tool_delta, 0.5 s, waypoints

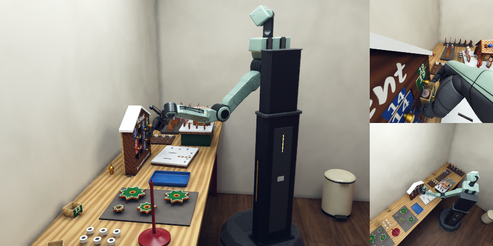R -224 594 1887, -59 80 8, 14 0 99, 43, tips 19 14 149, 20 99 150, 8 52 83, -13 49 74. Base. Camera 1611, -1 28 96, 100 2 0

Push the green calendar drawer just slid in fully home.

R483494481510498500501t500500500i500500500m500500506r500500506 B500500501
